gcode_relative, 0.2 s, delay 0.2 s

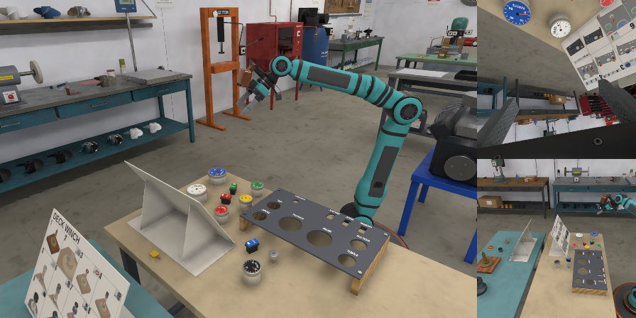R 454 -418 1240, 58 -42 -70, 59 81 0, 110. Base. Camera 1383 393 1603, -67 -60 -44, -66 75 -1

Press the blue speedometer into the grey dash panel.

G91 G1 X6.6 Y-28.7 Z-38.4 A-0.5 B-0.3 C-4.3 S110.0
